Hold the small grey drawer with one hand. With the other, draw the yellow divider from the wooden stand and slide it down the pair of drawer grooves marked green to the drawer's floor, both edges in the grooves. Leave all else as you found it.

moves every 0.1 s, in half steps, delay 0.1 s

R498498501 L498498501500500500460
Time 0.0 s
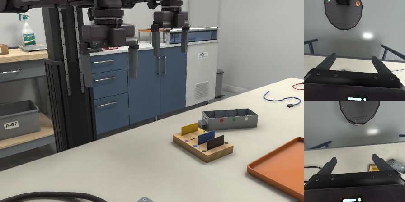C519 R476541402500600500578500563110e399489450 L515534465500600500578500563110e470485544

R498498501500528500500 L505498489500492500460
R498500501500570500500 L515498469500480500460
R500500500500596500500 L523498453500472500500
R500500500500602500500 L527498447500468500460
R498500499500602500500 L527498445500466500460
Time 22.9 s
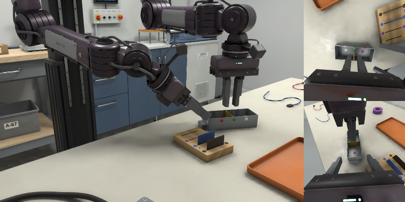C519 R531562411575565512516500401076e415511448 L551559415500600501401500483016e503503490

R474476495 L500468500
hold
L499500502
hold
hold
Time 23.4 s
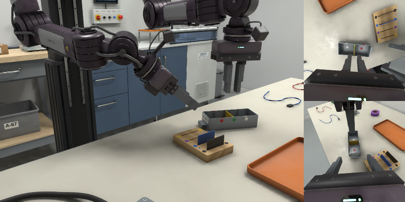C519 R525557410575565512516501401076e412512451 L551552414500600501401500483016e505503490

hold
R498498501 L498498501
hold
hold
hold
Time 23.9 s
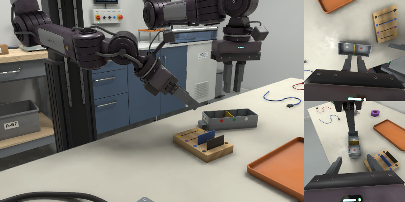C519 R525556410575565512516501401076e412512451 L551551414500600501401500483016e505503490

hold
hold
hold
hold
hold
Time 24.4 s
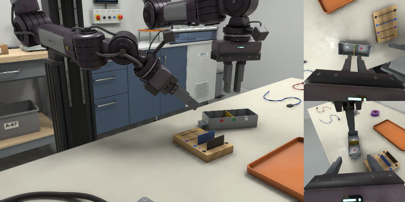C519 R525556410575565512516500401076e412512451 L551551414500600501401500483016e505503490

done
